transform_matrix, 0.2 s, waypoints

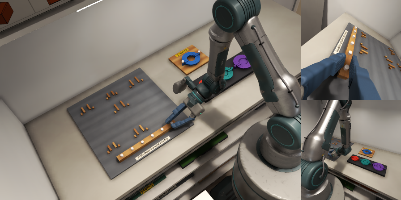R 416 214 46, 15 86 -49, 97 -5 22, 15. Base. Camera -143 602 1074, 54 -30 -78, -60 -79 -11
matrix: -0.171 0.973 0.153 0.416 0.508 -0.046 0.860 0.214 0.844 0.224 -0.486 0.046; gripper: 0.015
base: 0.000 0.000 0.000

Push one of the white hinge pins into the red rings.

matrix: -0.170 0.974 0.152 0.416 0.510 -0.046 0.859 0.214 0.843 0.224 -0.488 0.045; gripper: 0.008
